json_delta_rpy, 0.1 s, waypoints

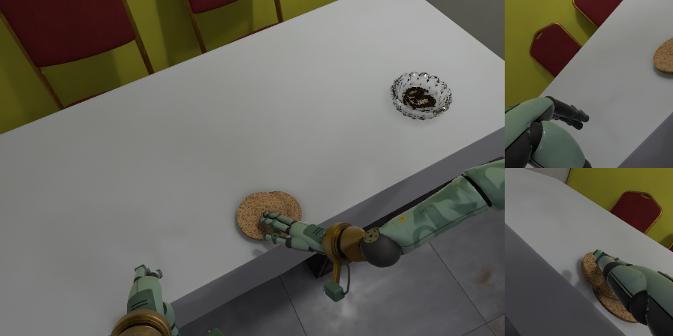R 392 -25 768, -3 32 -95, 97 22 5, 25, tips 47 87 62, 22 120 81, 3 128 86. L 387 196 887, 0 0 -100, -100 0 0, 81, tips 13 10 103, 18 -89 104, 3 -90 105. Camera 245 88 1420, 47 -18 -87, -46 -89 -6

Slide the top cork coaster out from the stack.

{"right": {"position": {"x": -3.0, "y": -0.8, "z": -7.2}, "rotation": {"roll": -0.6, "pitch": 2.7, "yaw": 0.1}, "grip": 0.13, "thumb": {"thumb_x": 1.0, "thumb_y": 0.0, "thumb_z": 0.1}, "index": {"index_x": -0.3, "index_y": -0.1, "index_z": -0.1}, "middle": {"middle_x": -2.8, "middle_y": -14.0, "middle_z": 11.6}}, "left": {"position": {"x": 1.2, "y": -0.1, "z": -0.3}}}
